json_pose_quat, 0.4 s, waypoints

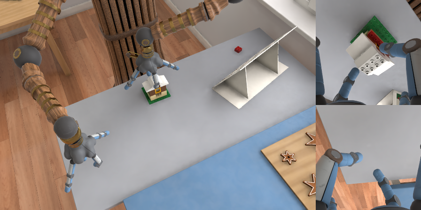R 718 -508 124, 0 0 -100, 79 61 0, 41, tips 0 -31 179, 144 0 159, 0 30 178, -146 0 158. L 433 -78 133, 0 0 -100, -100 4 0, 73, tips 0 46 178, 139 0 163, 0 -46 179, -144 0 159. Base. Camera 1342 -357 1197, -56 18 -81, 42 90 -9
{"right": {"position": [0.718, -0.508, 0.124], "rotation": [0.001, -0.441, -0.897, 0.001], "gripper": 0.041, "thumb": [0.000, -0.031, 0.179], "index": [0.144, 0.000, 0.159], "middle": [0.000, 0.030, 0.178], "ring": [-0.146, 0.000, 0.158]}, "left": {"position": [0.433, -0.078, 0.133], "rotation": [0.000, -0.692, 0.722, -0.001], "gripper": 0.073, "thumb": [0.000, 0.046, 0.178], "index": [0.139, 0.000, 0.163], "middle": [0.000, -0.046, 0.179], "ring": [-0.144, 0.000, 0.159]}, "base": [0.000, 0.000, 0.000]}

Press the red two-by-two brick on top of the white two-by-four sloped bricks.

{"right": {"position": [0.718, -0.508, 0.123], "index": [0.147, 0.000, 0.157], "middle": [0.000, 0.029, 0.178]}, "left": {"position": [0.433, -0.078, 0.139], "thumb": [0.000, 0.045, 0.178], "index": [0.146, 0.000, 0.158], "middle": [0.000, -0.047, 0.179], "ring": [-0.145, 0.000, 0.158]}}
